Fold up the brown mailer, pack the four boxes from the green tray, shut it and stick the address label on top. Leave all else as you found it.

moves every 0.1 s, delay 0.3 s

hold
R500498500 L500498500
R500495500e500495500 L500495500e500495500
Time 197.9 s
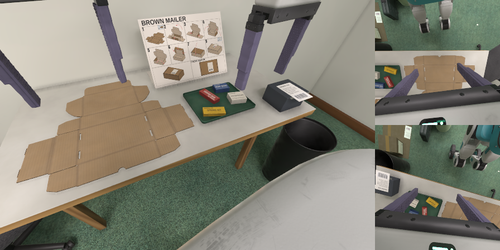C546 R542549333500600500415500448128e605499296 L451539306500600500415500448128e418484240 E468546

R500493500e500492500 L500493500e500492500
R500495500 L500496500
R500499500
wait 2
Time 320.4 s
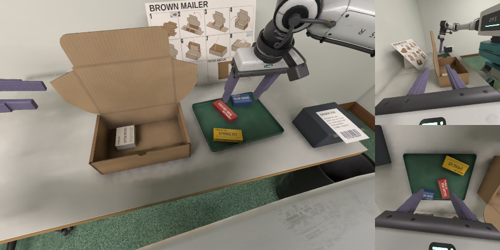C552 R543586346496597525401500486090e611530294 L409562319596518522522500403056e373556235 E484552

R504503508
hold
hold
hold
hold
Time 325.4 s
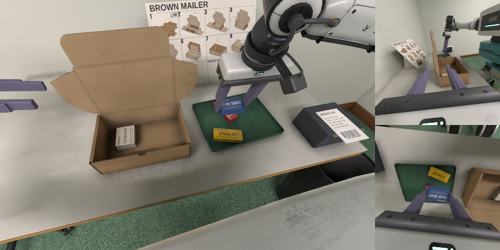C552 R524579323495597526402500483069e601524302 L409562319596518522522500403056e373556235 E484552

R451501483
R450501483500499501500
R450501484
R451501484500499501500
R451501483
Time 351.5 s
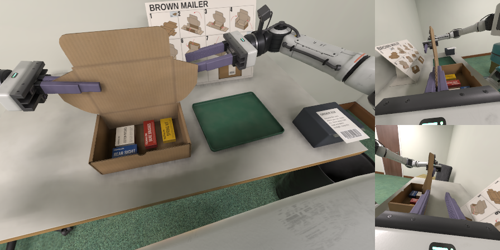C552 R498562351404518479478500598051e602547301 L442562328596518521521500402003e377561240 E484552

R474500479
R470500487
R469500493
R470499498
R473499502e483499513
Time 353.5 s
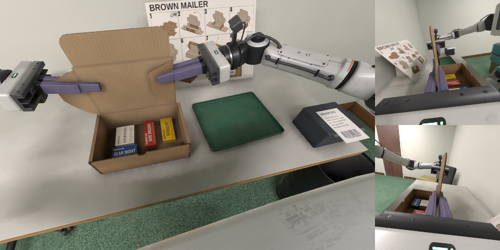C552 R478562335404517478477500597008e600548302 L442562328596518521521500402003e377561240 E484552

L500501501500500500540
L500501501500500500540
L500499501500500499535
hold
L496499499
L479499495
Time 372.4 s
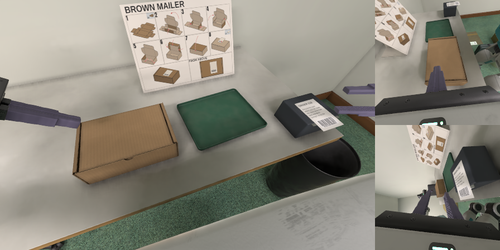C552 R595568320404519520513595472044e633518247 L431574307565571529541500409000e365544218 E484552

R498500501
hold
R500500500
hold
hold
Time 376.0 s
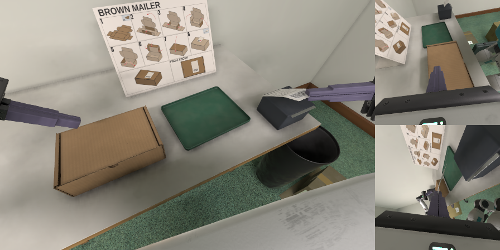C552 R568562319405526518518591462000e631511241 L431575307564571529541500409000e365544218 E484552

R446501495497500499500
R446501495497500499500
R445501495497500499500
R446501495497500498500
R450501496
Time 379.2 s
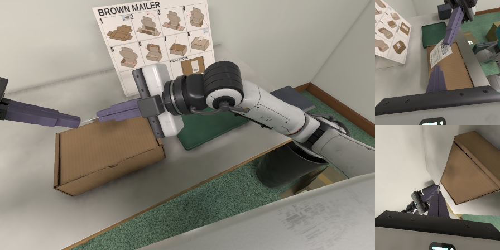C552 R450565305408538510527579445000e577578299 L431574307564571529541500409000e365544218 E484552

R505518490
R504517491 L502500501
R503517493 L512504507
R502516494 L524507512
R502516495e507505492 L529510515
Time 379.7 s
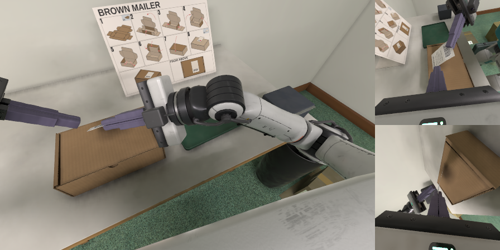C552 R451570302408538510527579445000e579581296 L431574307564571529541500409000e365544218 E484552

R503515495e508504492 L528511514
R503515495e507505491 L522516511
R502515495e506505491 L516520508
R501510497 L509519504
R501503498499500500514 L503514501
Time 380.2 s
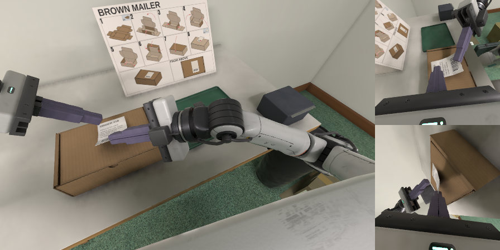C552 R453580298408538510526579445000e584586289 L444579314565571529541500409000e369549229 E484552

R500498500 L500507500
R500496500
R500495500
R501493499
R508491495
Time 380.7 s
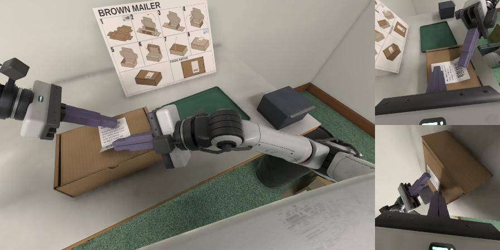C552 R454584297408538510527579444000e585587288 L447585316565570530541501409000e369551230 E484552

R514489493
R517488492
R519489496500500500526 L499505499
R523490511e528479502 L498497499
R528490527e536468503 L500490497
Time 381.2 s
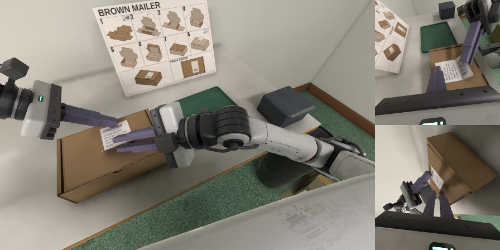C552 R458579295408538510526579444014e589585288 L447585316565570530541501409000e369551230 E484552

R532489535e536463499 L506489488
R532488534 L510496478
R532488534 L509503479
R529489532 L506507487
R518493520 L503510493
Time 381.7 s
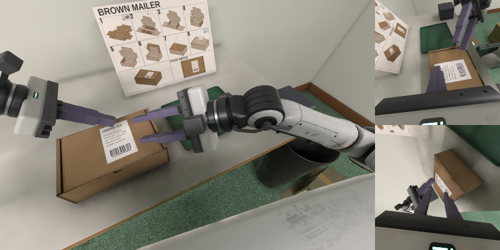C552 R472573306408538510527579444040e607569287 L449582312564571529541500409000e368549227 E484552

L500511498
L500507500
R500501500 L500503500
L500496500
L500489498
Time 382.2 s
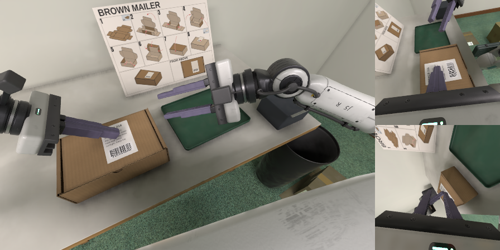C552 R482569316408538510526579444040e613562285 L451586307565570530541500409000e368550224 E484552

L506489488
L511496478
L510503480
L506507487
L503510494
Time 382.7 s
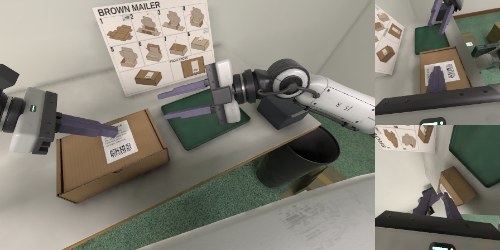C552 R482570316408538510526579444040e613562284 L452582304564571529541500409000e367549223 E484552

L501511498
L500507500
hold
hold
L492487495499500501540
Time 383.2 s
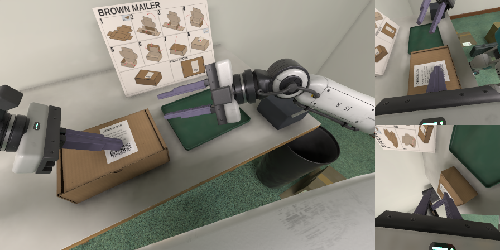C552 R482569316408538510526579444040e613562284 L455586298565570530541500409000e366549219 E484552

L482472490
L471469483500500500500
L462477477
L458481474
L457482474
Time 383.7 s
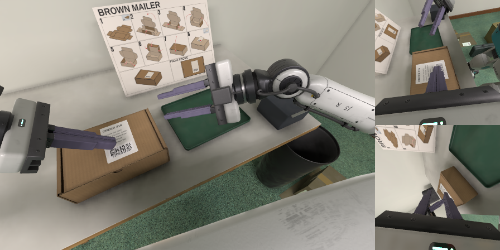C552 R482570316408538510526579444040e613562284 L451580296564571530541500409010e365546216 E484552

L457482474
L460483476
L475489485
hold
hold
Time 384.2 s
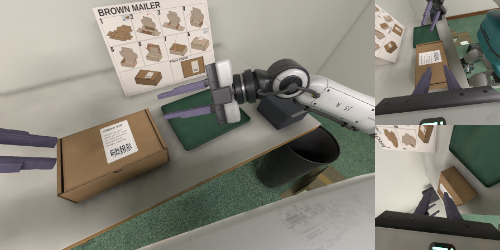C552 R482569316408538510526579444040e613562284 L429569283564571530542500409040e365533191 E484552

hold
hold
hold
hold
hold
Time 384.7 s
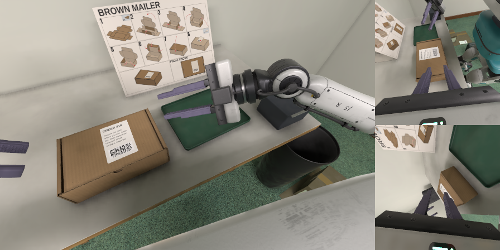C552 R482570316408538510526579444040e613562284 L423566279564571529541500409040e366530186 E484552

hold
hold
hold
hold
hold
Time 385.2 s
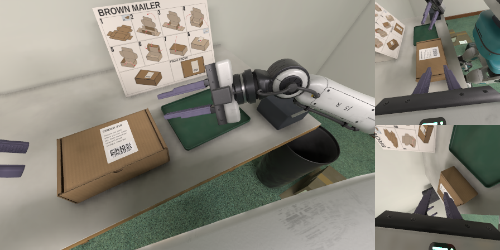C552 R482570316408538510526579444040e613562284 L423566279564571529541500409040e366530186 E484552

hold
hold
hold
hold
hold
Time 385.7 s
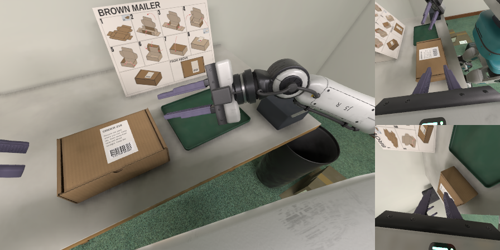C552 R482570316408538510526579444040e613562284 L423566279564571529541500409040e366530186 E484552

done
